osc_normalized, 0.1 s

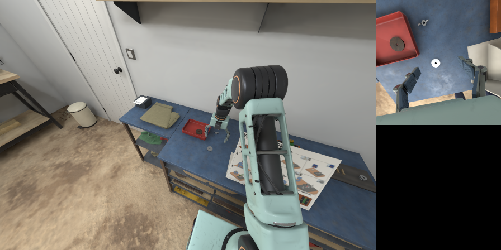R 552 189 893, 1 -1 -100, -4 -100 0, 112. Base. Camera -5 165 1543, 65 26 -71, 37 -93 0

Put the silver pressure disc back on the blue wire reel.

[-0.053, 0.038, -0.082, 0.000, 0.000, 0.000, -0.62, 0.000, 0.000, 0.000]
